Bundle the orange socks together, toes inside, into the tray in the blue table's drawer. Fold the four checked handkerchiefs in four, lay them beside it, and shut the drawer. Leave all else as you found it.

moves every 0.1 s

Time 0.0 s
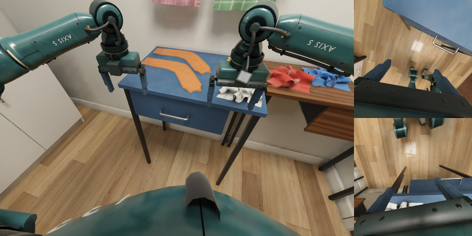C547 R542575332501600499401501512110e604531292 L460578354500600500599500488110e403538307 E507547

hold
E498490
E493465
E487431
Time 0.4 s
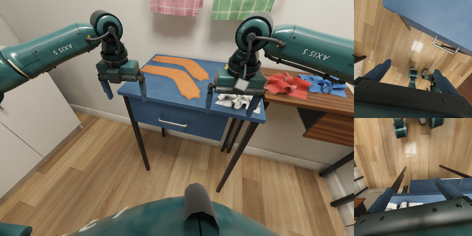C543 R541577332501600499401501511110e603533293 L458580352500600500599500489110e402540305 E506543

E482401
E479386
E480391
E484416
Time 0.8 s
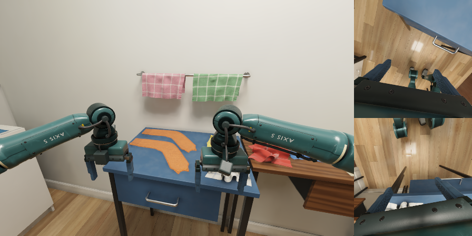C517 R532587332501600499400501502110e597543299 L448590345500600500600500498110e396550293 E501517

E490450
hold
hold
hold
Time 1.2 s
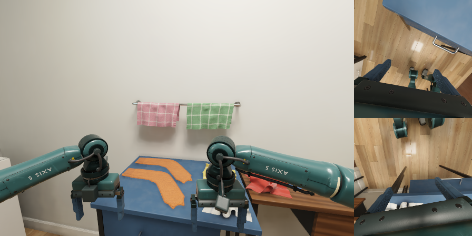C510 R529590333501600499400501499110e595545301 L445593344500600500600500501110e394552290 E500510

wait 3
R500499500 L500499500
R500494500e500494500 L500494500e500494500
R500487500e500487500 L500487500e500487500
R500480500e500481500 L500480500e500481500
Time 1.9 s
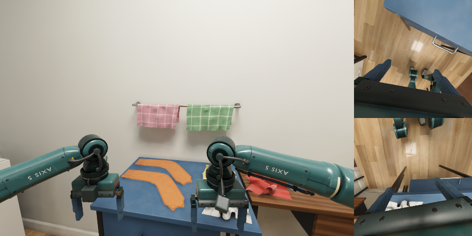C510 R529589333501600499400501499110e595545301 L445592344500600500600500501110e394552290 E500510

R500475500e500477500 L500475500e500477500
R500473500e499475500 L500473500e500475501
R500477500e500478500 L500477500e500478500
R500480500e500480500 L500479500e500480500
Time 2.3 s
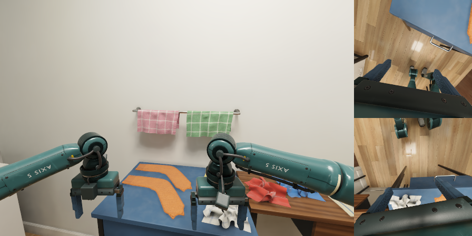C510 R529588333501600499400501499110e595544301 L444591344500600500600500501110e394552291 E500510

R500479500e500479500 L500479500e500480500
R500480500e500480500 L500480500e500480500
R500481500e500480500 L500481500e500480500
R500481500e500481500 L500481500e500480500
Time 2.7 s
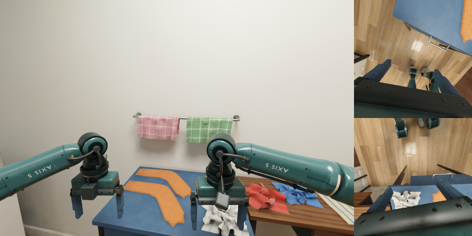C510 R529588333501600499400501499110e595544301 L445591344500600500600500501110e394552291 E500510

R500482500e500481500 L500482500e500481500
R500481500e500481500 L500481500e500481500
R500484500e501482500 L500484500e500482500
R500490500e501487500 L500490500e499486500
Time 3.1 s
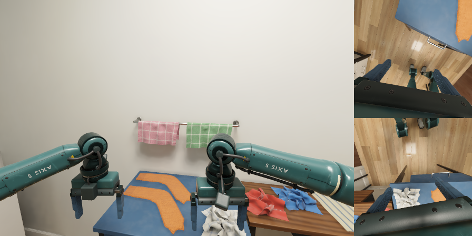C510 R529588333501600499400501499110e595545301 L445591344500600500600500501110e394552290 E500510

hold
hold
hold
hold
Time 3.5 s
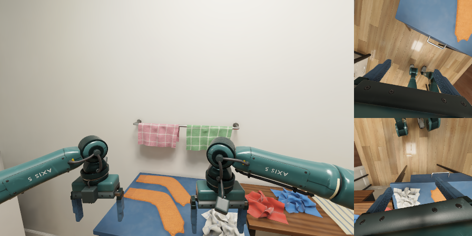C510 R529590333501600499400501499110e595546301 L445593344500600500600500501110e394553290 E500510

hold
B501501499
B506505497
B512511494
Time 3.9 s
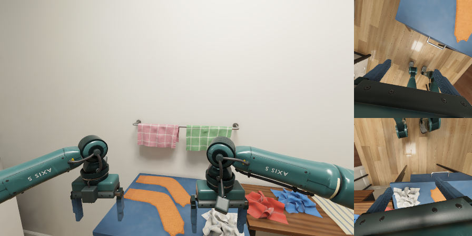C510 R529590333500600499400500499110e595546301 L444592344500600500600500501110e394553290 E500510

B519517491
B525522488
B530526486
B535530484
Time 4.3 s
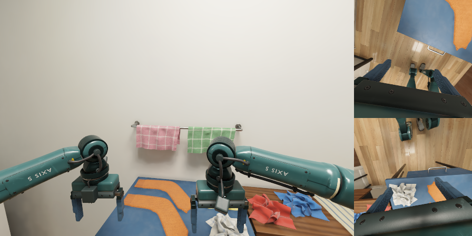C510 R529590333500600499400500499110e596546300 L444593344500600500600500501110e395553288 E500510

B539533482
B541535480
B543537479
B544537479
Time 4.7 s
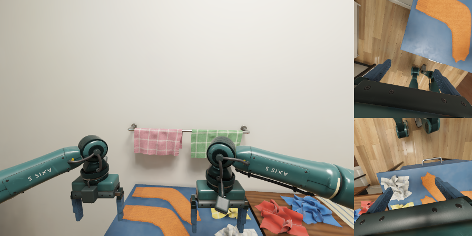C510 R529590333501600499400501499110e597546300 L444593344500600500600500501110e396552287 E500510

B543537480
B540535481
B538533482
B535529484
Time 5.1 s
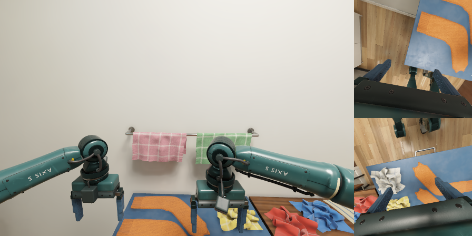C510 R529590333501600499400501499110e597545300 L445593344500600500600500501110e396552288 E500510

B530525486
B525521488
B519517490
B512511494
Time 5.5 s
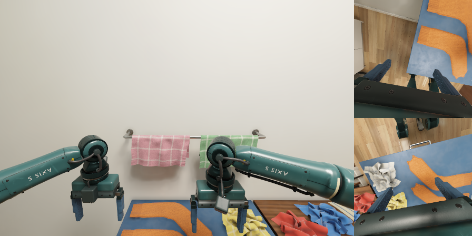C510 R529590333501600499400501499110e596545301 L445593344500600500600500501110e395552289 E500510

hold
hold
hold
hold
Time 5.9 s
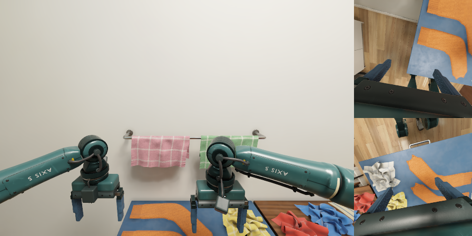C510 R529590333501600499400501499110e595546301 L445593344500600500600500501110e394552291 E500510

hold
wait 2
E500506
E500527
E500559
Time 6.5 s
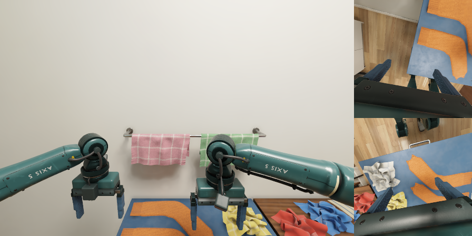C511 R529589333501600499400501499110e595545301 L445592344500600500600500501110e394552290 E500512

E500591
E500613
E500616
E500598
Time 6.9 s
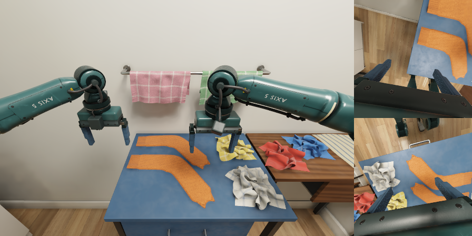C535 R529580334501600499400501500110e595536302 L445583345500600500600500500110e394543292 E500535

E500565
hold
hold
hold
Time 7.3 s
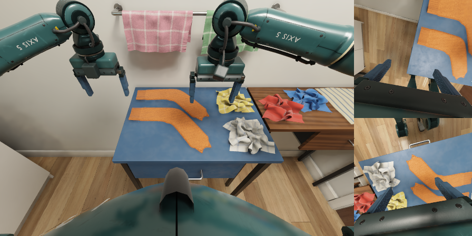C548 R529575337501600499400501500110e596531304 L445578348500600500600500500110e395538295 E500548

hold
hold
hold
R499503503500502500460 L501504503501500500460
R499507507500505500460 L502509507502500500460
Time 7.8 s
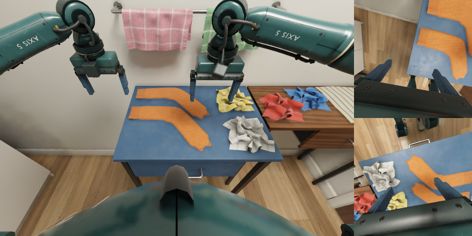C548 R529576337501600499400501502102e595531305 L445579349500600501600500500102e395538295 E500548

R499513513500509500460 L504515512504500500460
R498517517500513500460 L506519517506500500460
R497522521500516500460 L507524522507500500460
R497525523501517500462 L507527526508500500462
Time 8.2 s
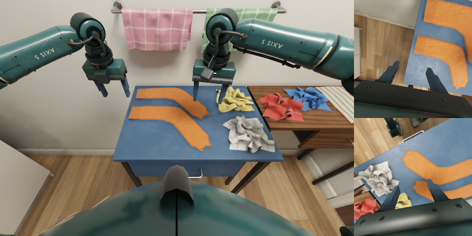C548 R528584345501600499402501521066e592534306 L448588356500600509600500500066e397541297 E500548

R498525524501518500500 L508528529508500500500
R498526523501518501500 L508527530508500500500
R498526522500517501500 L508526531509499499500
R498526521500516500500 L507524531509499499500
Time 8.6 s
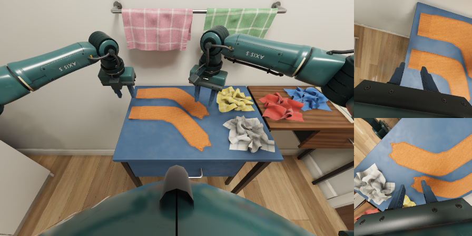C548 R528594354500600499411500545041e587539308 L451599369500598521600500501042e402546300 E500548

R499525520501516500500 L507523532508500500500
R500526519501516500500 L507523533508500500500
R500525519500515500500 L507522534508500500500
R499524518500514500500 L507520535508500500500
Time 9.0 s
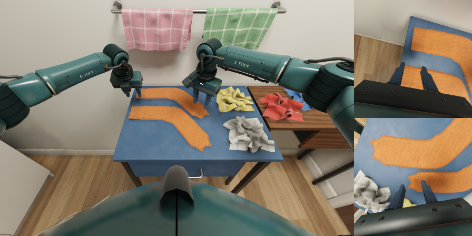C548 R527605362500600499423501564041e581544310 L454608383500595531600500500042e410551304 E500548

R500525517501513500500 L506519537508500500500
R501525515501513500500 L506518537508500500500
R501522513500511500500 L506515534507500500500
R501518511500509500500 L505512530506500500500
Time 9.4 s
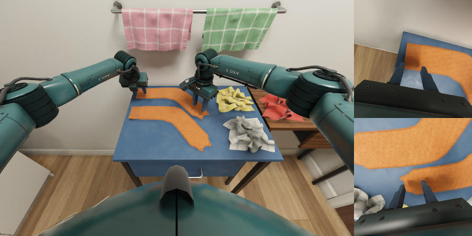C548 R528615368500600499435501576041e575549311 L456615397500592540600500500042e422554308 E500548

R501513507501506500500 L503508522504500500500
R501509504501504500500 L502505515503500500500
R500504502 L501502507
R499501501
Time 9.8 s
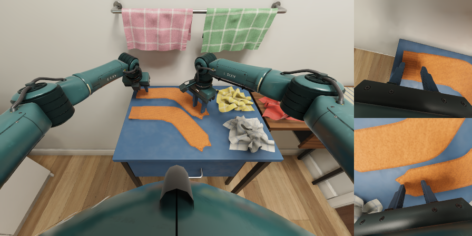C548 R528618370500600500439500579041e573551311 L457617402500590543600500500042e430556310 E500548

hold
L500500500
hold
R500501500 L500501501
R500503500 L500502501
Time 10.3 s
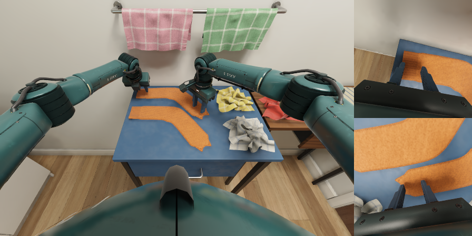C548 R528618370500600500439500579041e573551311 L457618403500590544600500500042e430556310 E500548

R500504500 L501503501
R500504500 L501503502
R500504500 L500503502
R500504500 L499503502
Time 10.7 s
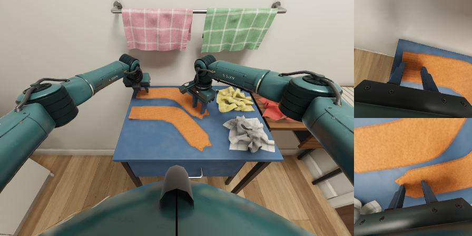C548 R528620370501600500439500579041e572552311 L457619403500590544600500500042e432556310 E500548

R500503500 L500503501
R500503500 L500503501
R500504500 L500503501
R500504500 L500503502
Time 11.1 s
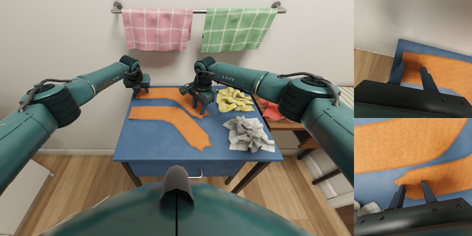C548 R528622370501600500439500579041e572553311 L457620404500590544600500500042e433557310 E500548

R500503500 L500503502
R500503500 L501502501
R500503500 L500502501
R500504500 L500503501
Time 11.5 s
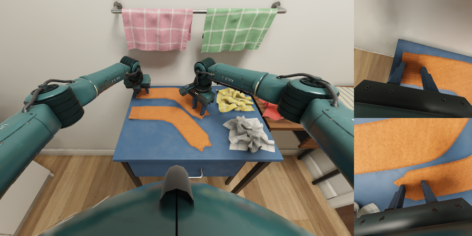C548 R528622370500600500439500579041e572553311 L457621405500590544600500500042e435557310 E500548

hold
hold
L500501501
hold
hold
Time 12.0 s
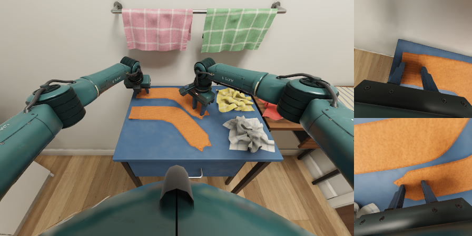C548 R528622370501600500439500579041e572553311 L457621405500590544600500500042e436557311 E500548

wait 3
L500502501
hold
L500503501
L500503501
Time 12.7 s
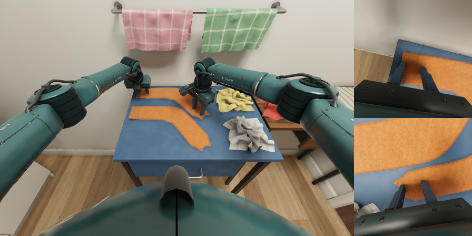C548 R528622370501600500439500579041e572553311 L457622405500590544600500500042e436557311 E500548

hold
L500504501
hold
hold
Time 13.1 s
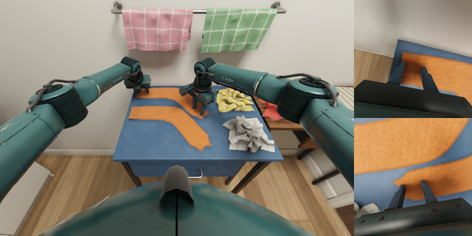C548 R528622370500600501439500579041e572553311 L457622405500590544600500500042e437557311 E500548

R500504500499500500490 L500504500500500499490
R500504500499500500490 L500504500500500499490
R500504500500501500490 L500504500500500500490
R500504500500500500490 L500504500499500500490
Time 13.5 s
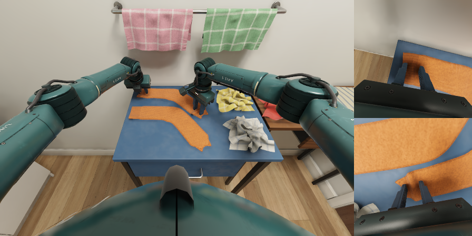C548 R528622370500600500440500580027e571553311 L457622405500590544600500500026e436557311 E500548

R500504500500500500490 L500504500499500500490
R500504500499500500490 L500504500499500499490
R501504499499500500490 L500505500500500500490
R501504499499500500493 L499505500500500500494
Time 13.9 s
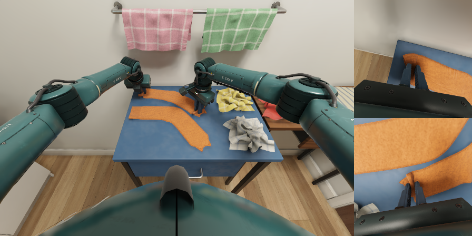C548 R528622370500600500439500580008e571553311 L457622406500590544600500500007e437557311 E500548

R501505499500500500494 L499505500499500500494
hold
hold
R501504500
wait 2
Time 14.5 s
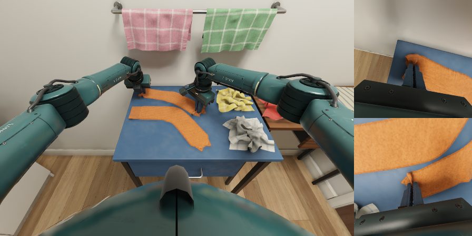C548 R528622370500600501439499579004e572553311 L457622406500590544600500500004e437557311 E500548

hold
R501505499
hold
hold
hold
hold
R501504500
hold
hold
R501505499
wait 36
R500501499 L499501499
R500496499 L500497498
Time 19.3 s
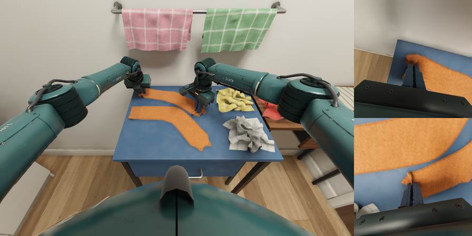C548 R528622370500600500439500579004e572553311 L457621405500590543600500500004e437557311 E500548

R499489498 L500490496500499501500
R498482496499501500500 L500483494
R497477492 L502478490500500500500
R496476489 L502478486499500500500
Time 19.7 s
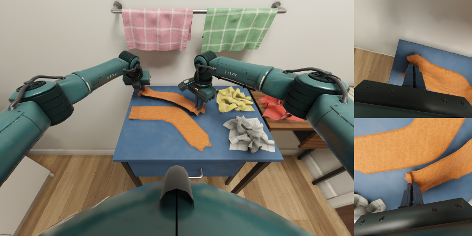C548 R527614368500600500440500580004e574550311 L458615402500590543600500501004e430555310 E500548

R494476484 L502477482496501500500
R494478479499501500500 L502478478494501500500
R494484476 L502484476492501500500
R496491476500501500500 L501491476492501501500
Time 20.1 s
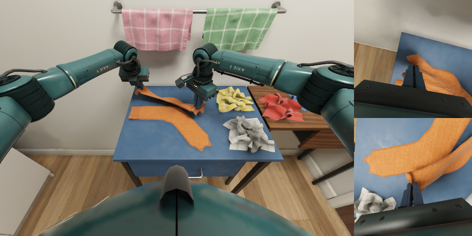C548 R524606359500600499441501581004e580546311 L458607393500593536600501500004e421550309 E500548

R496499474500501500500 L501499477491501501500
R497504472 L501504477490501500500
R498508471499501500500 L500508477489501500500
R498510471 L499510477489501500500
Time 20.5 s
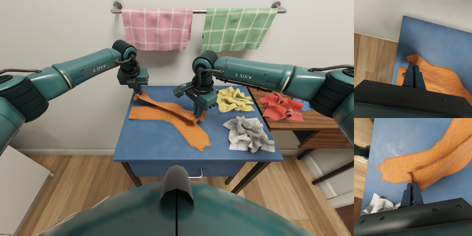C548 R523608348500600499442501581004e586547308 L459608383499598522600501498004e419550308 E500548

R499512472499501500500 L499512477489501500500
R499513475 L498513479490501500500
R499516477500501500500 L498516480491501500500
R500519479500501500500 L498519481492501500500
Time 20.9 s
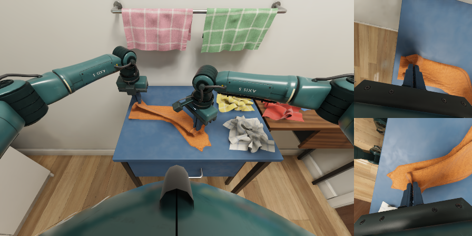C548 R523614337500600499443501582004e590550306 L458614374500600508600501497004e418552307 E500548

R501519483 L498519484493501500500
R501517486499501500500 L498517487494501500500
R500514490 L498513491495501500500
R500510494 L499510493
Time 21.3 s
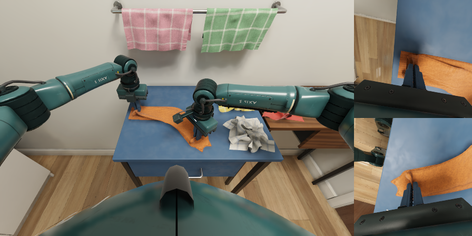C548 R523621332500600499444501583004e591553305 L457621369500600500600500495004e417555306 E500548

R500505497 L500505497499500500500
hold
hold
R501501500500500500500
R501501500500500500540 L500501500500500500537
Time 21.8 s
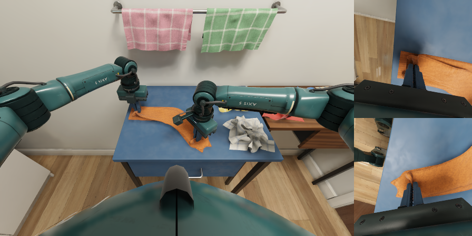C548 R523621331500600499444501583004e591554305 L457621369500600500600500495004e417556306 E500548

R500501500500500500540
R500500500501500500540
R500499501501500500539
R500498501501500500500 L500498500
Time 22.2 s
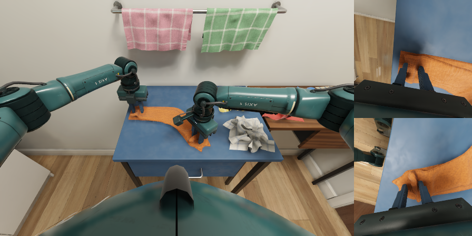C548 R523621331500600500444501583033e592554305 L457621368500600500600500495032e417556306 E500548

hold
hold
hold
hold
hold
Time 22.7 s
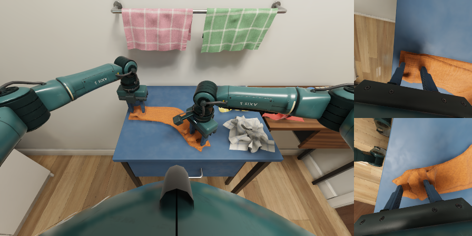C548 R523621332500600500444500583054e592554305 L457621368500600500600500495041e417555306 E500548

R500497499 L499494500
R501493498 L498487500
R501490497 L496479500500500499500
R502491497 L494475498
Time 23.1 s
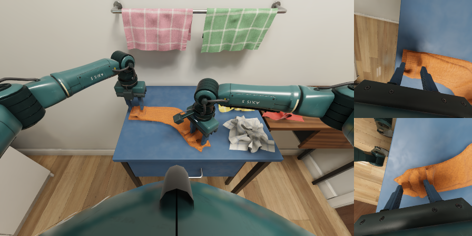C548 R523618331500600500444500583054e592553305 L456615368500600500600500495041e416553306 E500548

R502494496 L486474497
R502497496 L478477496499499500500
R502499497 L471483495499498500500
R502500498 L469488495500497500500
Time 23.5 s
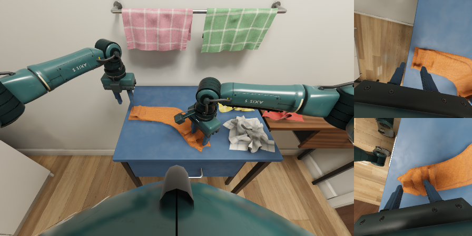C548 R524617329500600500444500583054e594552304 L446606367501600500600499497041e409549303 E500548

L473494495500497500500
L480497497500498500500
L490499498
R500500499 L496500499
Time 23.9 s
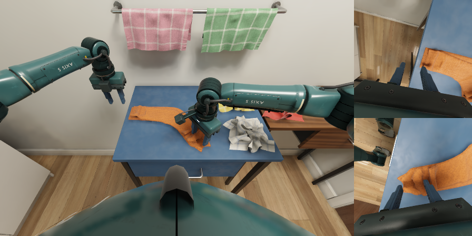C548 R524617329500600500444500583054e594552304 L439605365501600500600499500041e403548300 E500548

hold
hold
R500502502
R499505503
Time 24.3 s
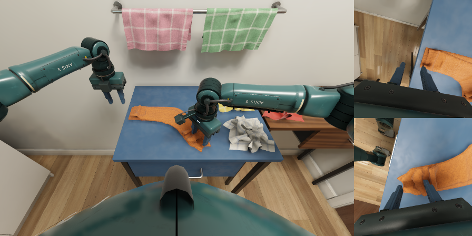C548 R524617329500600500444500583054e594552304 L439605365501600500600499500041e403548300 E500548

R497508504
R496509504
R497508504500500501500
R498506503
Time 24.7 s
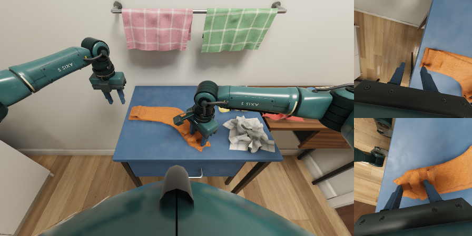C548 R523621331500600500444500583054e592554304 L439605365501600500600499500041e403548300 E500548

hold
hold
hold
R500501500
R500502500
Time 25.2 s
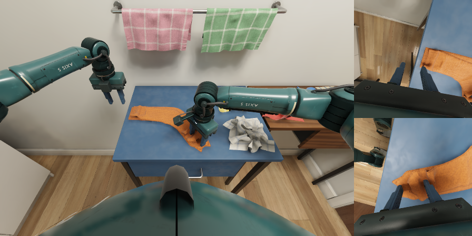C548 R523621331499600500444500583054e592554304 L439605365501600500600499500041e403548300 E500548

R500503500
R500503500
R500504500
R500504500
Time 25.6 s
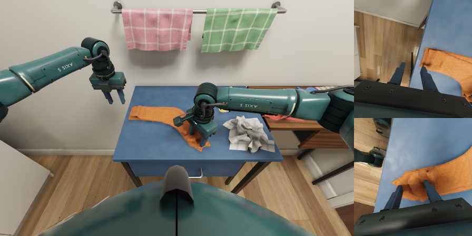C548 R523622331499600500444499583054e592555304 L439605365501600500600499500041e403548300 E500548

hold
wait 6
R500503500500500499460
R500503500500500499460
R500503499499500500460
